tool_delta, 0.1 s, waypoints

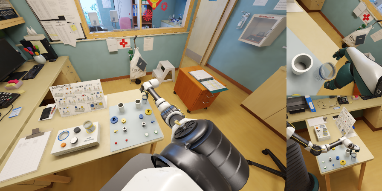R 13 661 673, 0 100 0, -50 0 86, 80, tips 15 -1 125, 24 94 126, 7 94 125, -10 40 66, -22 39 60. Base. Head -43 45. Camera 1561, 0 71 70, 100 0 0

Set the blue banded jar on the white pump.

R500500505500500500496t500504500i499497500m500495500r500500499l500500500 B500499499 E503500
